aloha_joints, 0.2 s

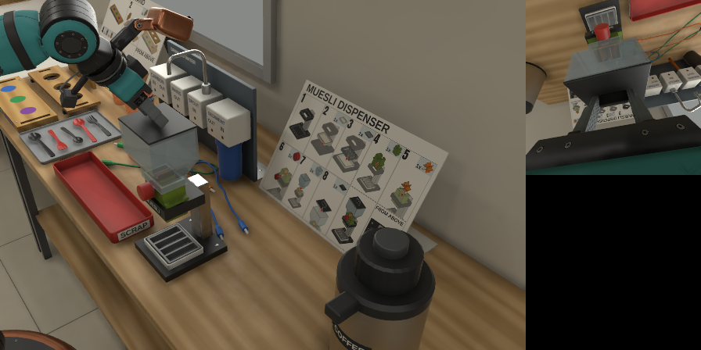R joints 16 -22 103 13 70 -25, 519 -80 353, 53 7 -85, -13 99 0, 49. Base. Camera 245 -946 835, 42 71 -57, 86 -51 0
[0.274, -0.384, 1.790, 0.226, 1.218, -0.429, 0.44, 0.000, 0.000, 0.000]

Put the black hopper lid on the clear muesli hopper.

[0.272, -0.383, 1.790, 0.225, 1.219, -0.427, 0.58, 0.000, 0.000, 0.000]
